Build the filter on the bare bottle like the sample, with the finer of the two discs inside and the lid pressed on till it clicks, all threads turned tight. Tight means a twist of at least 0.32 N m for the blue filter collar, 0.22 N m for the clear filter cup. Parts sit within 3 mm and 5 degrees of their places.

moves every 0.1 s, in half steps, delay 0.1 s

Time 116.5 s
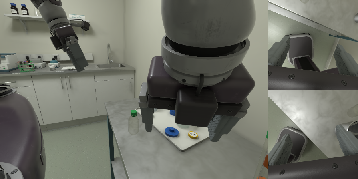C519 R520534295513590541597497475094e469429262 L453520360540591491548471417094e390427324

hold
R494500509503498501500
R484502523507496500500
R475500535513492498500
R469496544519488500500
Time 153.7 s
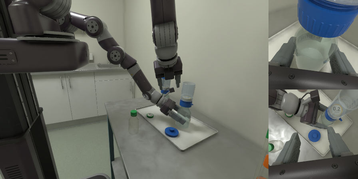C519 R538539377526584547596470500058e499425345 L566590389578546457452500412070e476510417

R510486508465412461500 L495502496
R510486508466410463500 L497504499
R509488506467410464500 L497502502
R509486506468408466500
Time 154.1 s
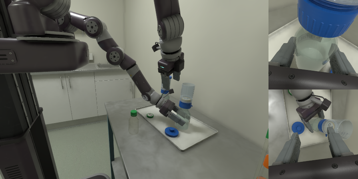C519 R541536378522589540559455567058e498423347 L565591388578546457452500412070e475512417

R509486506468406469500
R512486507468406469500
R511488510470406472500
R511488510472406475524
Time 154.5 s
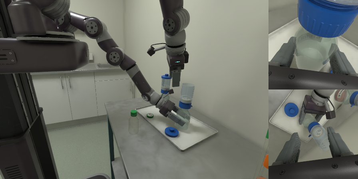C519 R544534379518593533487469594058e499421350 L565591388578545457452500412070e475512417

R513488508472402475500
R513488508473402477500
R513488508475402480500
R514488510476402482500
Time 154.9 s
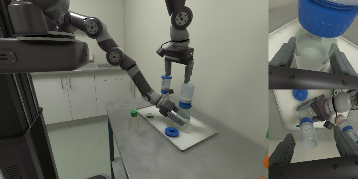C519 R547531381513596525421495561082e500421353 L565591388578545457452500412070e475512417

R517488511477402484500
R518488512478402485500
R519490511480402487500
R520492513481400489500
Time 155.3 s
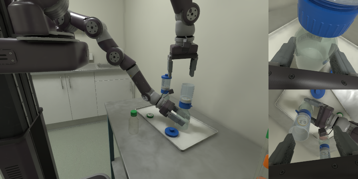C519 R552529384508598517401511488082e502424356 L565591388578545457452500412070e475512417

R523496516482398490500
R525498517483398492500
R525506517485400495500
R528512517486400497500
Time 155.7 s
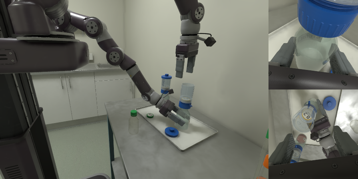C519 R558529387505600508440509420082e506430361 L565591388578546457452500412070e475512417

R524526515487398499500
R519542511488404500500
R510552508493430500500
R502556503496458501500
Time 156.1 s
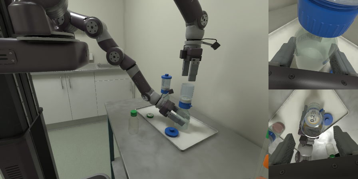C519 R563537390500600501510501400082e511442365 L565591388578546457452500412070e475512417

R498546501498480501500
R496532501
R496514501
hold
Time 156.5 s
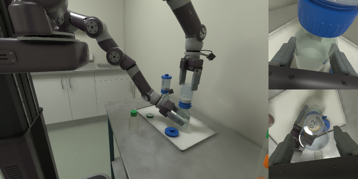C519 R563546390499600500523500403082e513447366 L565591388578546457452500412070e475512417

hold
hold
R501500497502500499497
R501502497500500500494
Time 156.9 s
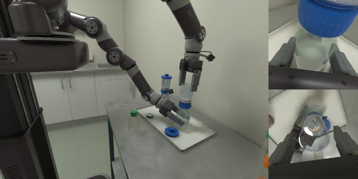C519 R563546390500600500523500403079e513447366 L565591388578546457452500412070e475512417

R499500498
hold
hold
R497498499501500497473
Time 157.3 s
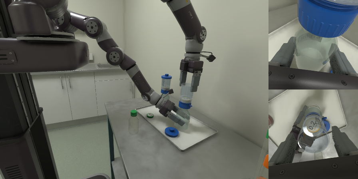C519 R564546390500600500523500403076e513448366 L565591388578545457452500412070e475512417

hold
R497498499500500500500
L499498498498500501500
hold
